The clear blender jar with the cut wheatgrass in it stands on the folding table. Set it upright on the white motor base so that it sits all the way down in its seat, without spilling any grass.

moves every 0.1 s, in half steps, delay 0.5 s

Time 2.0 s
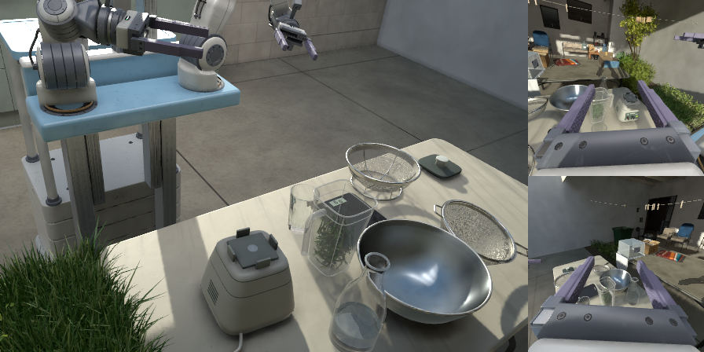C535 R482569451600507501501510401080e392526507 L536601549518507402405475481080e496535583

hold
R504506501498500502500
R512518499497498507500
R529542500497494515500
R545570501495490524500
R562596503492488532500
R572614503489486537500
R578622504488486539500
R580626502486484542500
R580628502486484542500
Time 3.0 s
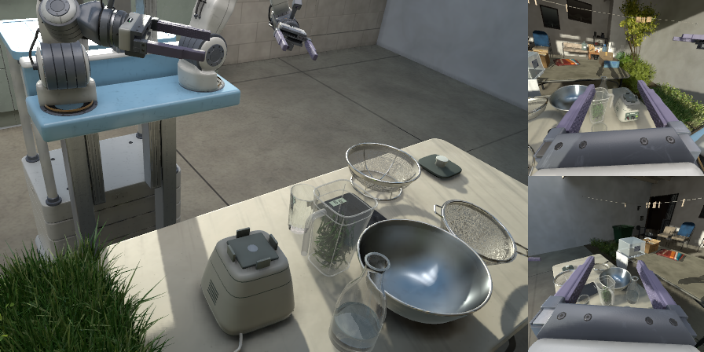C535 R484572451599511503502509400080e393526503 L536601549518507402405475481080e496535583

R580626502488486539500
R580626502489488537500
R580626504489488535500
R578626504489488535500
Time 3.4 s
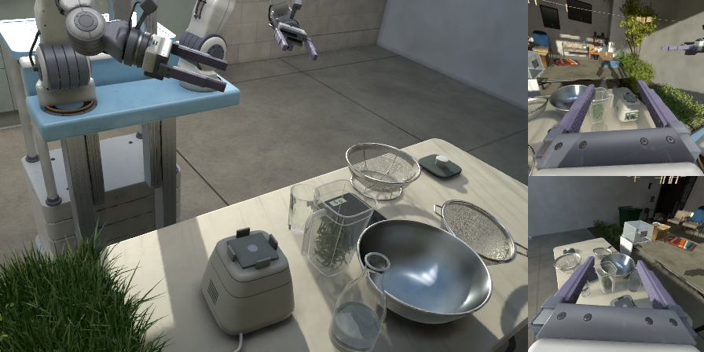C535 R495589451595530509508505400080e401527492 L536601549518507402405475481080e496535583

R578626504489486537500
R577626504489486537500
R577626504490486539500
R575624505488486541500
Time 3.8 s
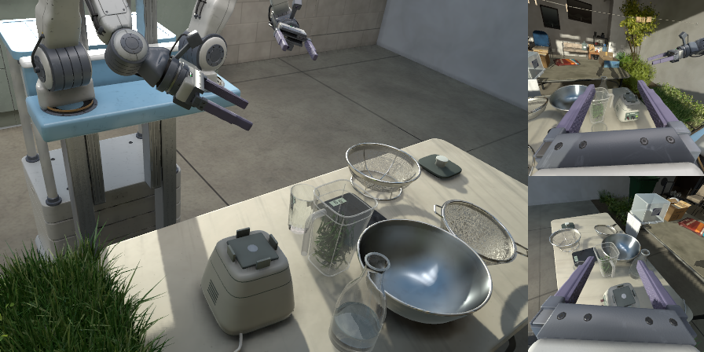C535 R508608451586549513515501401080e415531482 L536601549518507402405475481080e496535583

R573622507486484542500
R571620508487484544500
R567616506485484544500
R561608508487484544500
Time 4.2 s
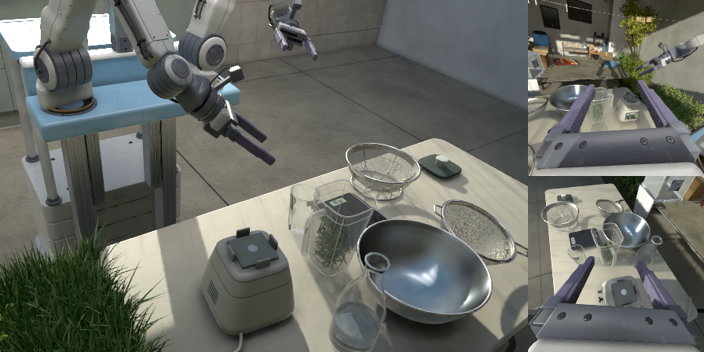C535 R520628452574566516522499403080e430540475 L536601549518507402405475481080e496535583

R553598507486486542500
R542582505487488535500
R531562504490492529500
R518540500
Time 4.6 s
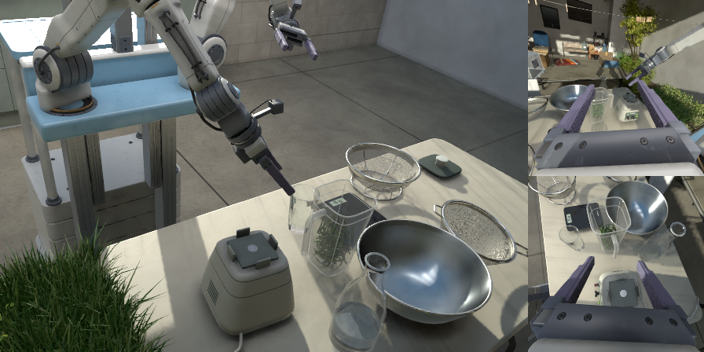C535 R531646453556581518531499405080e447553472 L536601549518507402405475481080e496535583

R510520500496498509500
hold
hold
hold
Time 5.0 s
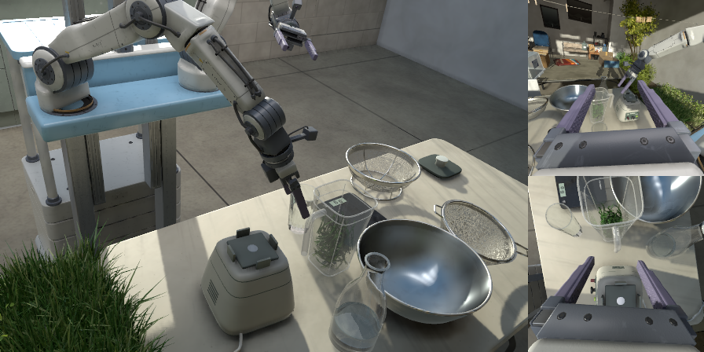C535 R539661455536592516539501408080e459568472 L536601549518507402405475481080e496535583

hold
R505512503
R509528504
R520558510
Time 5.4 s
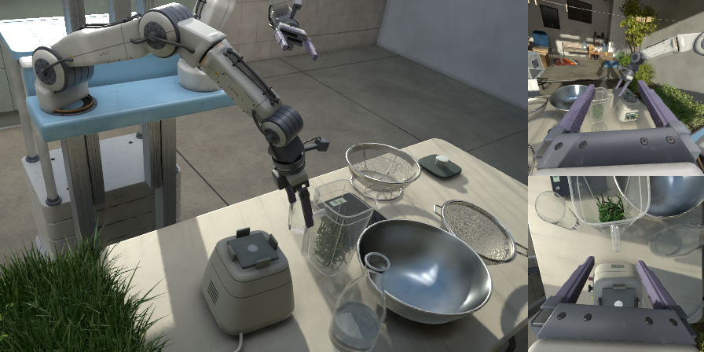C535 R541665455530594514540501408080e461572473 L536601549518507402405475481080e496535583

R530584514
R534600517
R536606517
R532596516
R527582513
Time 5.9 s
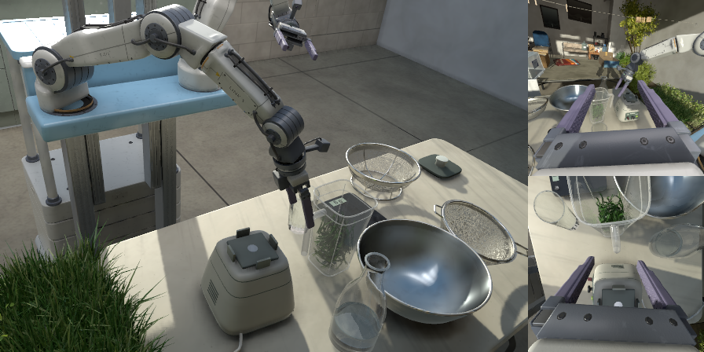C535 R542666455530594514540501408080e462573473 L536601549518507402405475481080e496535583

R520564510
R516550507
R511532504
hold
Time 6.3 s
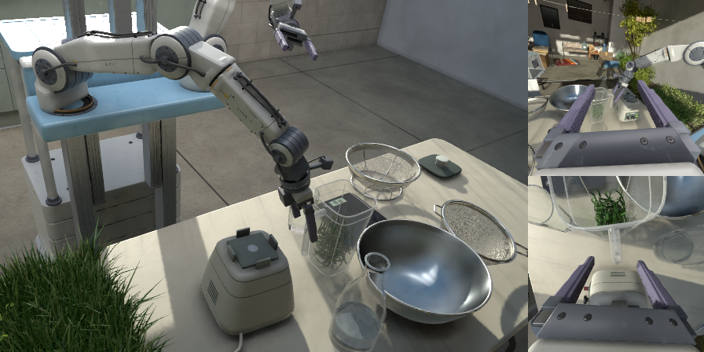C535 R547681458530594514540501408080e468589473 L536601549518507402405475481080e496535583

R502506502
R500502502500498500460
R500500500500498500460
R500500500500500500460
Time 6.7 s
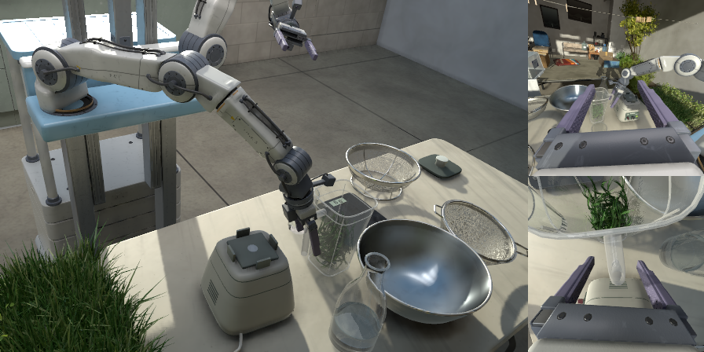C535 R550691459530594514540501408080e470598474 L536601549518507402405475481080e496535583

hold
hold
R500500500500500500460
R500500500500500500460
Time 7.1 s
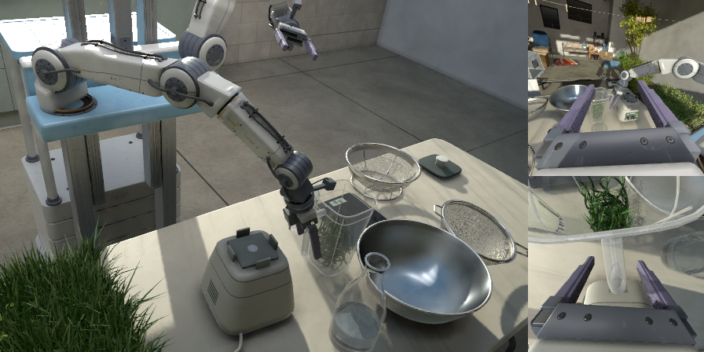C535 R551693459530594514540501408080e470599474 L536601549518507402405475481080e496535583

hold
hold
hold
R500490500
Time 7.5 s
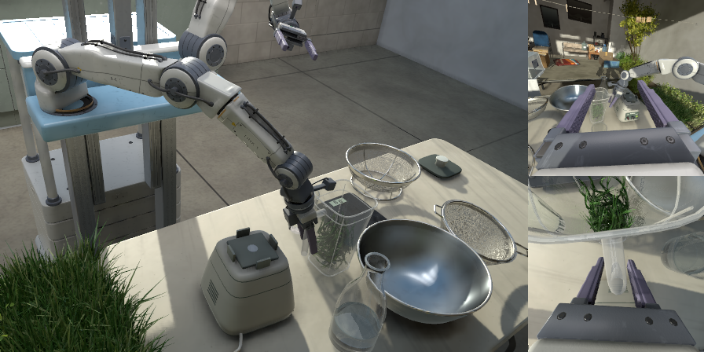C535 R551693459530594514540501408025e470599474 L536601549518507402405475481080e496535583

R500476500
R500450500
R500420498
R499390496
R492366491503502495500
R486354491503504495500
